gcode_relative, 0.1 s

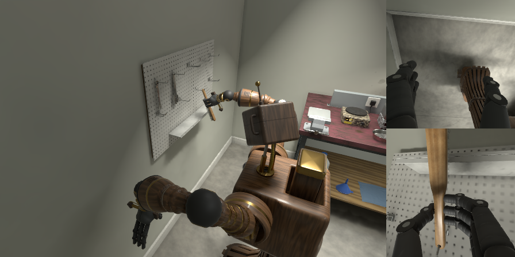R 624 -595 1070, 84 -26 -48, 19 96 -19, 12, tips 0 -36 146, 23 -4 137, 0 -6 135, -23 -8 133. L 434 370 878, 0 0 -100, 0 -100 0, 126, tips 0 76 145, 23 -74 147, 0 -74 147, -23 -74 147. Camera -30 836 1750, 41 -76 -50, -88 -47 0

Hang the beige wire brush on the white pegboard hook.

T1 G91 G1 X-0.5 Y-0.9 Z0.1 A0.0 B0.0 C0.0 S0.0
T2 G91 G1 X0.8 Y-0.6 Z0.3
